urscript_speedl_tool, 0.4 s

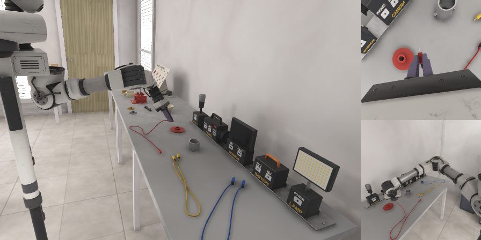R -30 439 1180, 54 83 -15, -27 0 -96, 10. Base. Camera 540, 2 35 94, 100 -7 0

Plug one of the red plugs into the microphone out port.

speedl(in_tool([0.014, -0.260, 0.024, 0.57, 0.00, -0.85]), a=5)
rq_move(255)
set_base([0.000, 0.000, 0.000])
